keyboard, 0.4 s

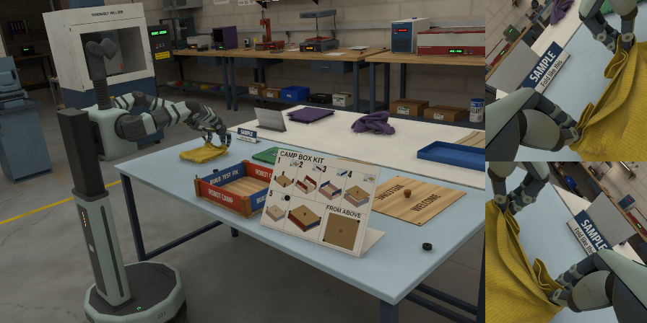R -181 763 2399, -6 99 11, 45 -7 89, 0, tips 13 30 106, 19 43 106, 2 43 106, -11 39 103. L -282 764 2500, 10 99 -6, -91 7 -41, 0, tips 12 -31 105, 14 -44 106, 4 -41 104, -11 -38 103. Base. Camera 1613, -3 34 94, 99 10 0

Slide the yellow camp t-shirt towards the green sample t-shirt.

R> f11 s1 j1 x1 L> f11 e1
